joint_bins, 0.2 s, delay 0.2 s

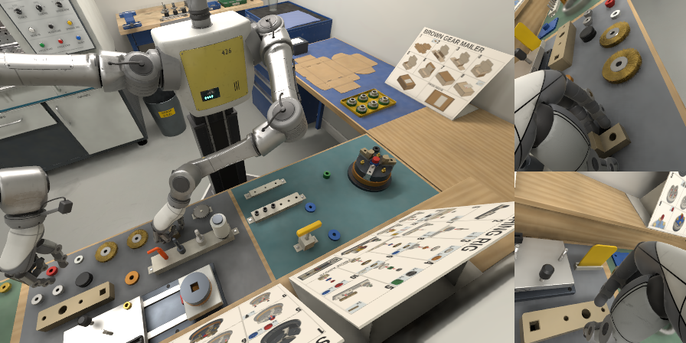R joints 51 112 -70 107 -112 49 -108, 474 -614 169, 0 1 -100, 71 -70 0, 10, tips 16 33 135, 17 71 136, 7 47 81, -11 43 71. L joints 82 -5 -97 87 46 -42 52, 415 -354 16, 0 0 -100, -23 97 0, 34, tips 14 -25 134, 26 -76 135, 6 -75 135, -11 -43 71. Torso joints 770. Camera 897 -240 732, -60 27 -75, 47 88 -6

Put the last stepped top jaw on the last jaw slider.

128 128 128 128 128 128 128 26 128 128 128 128 128 128 128 128 128 128 128 128 128 128 128 128 128 128 128 50 128 127 128 128 132 128 128 131 128 128 128 128 128
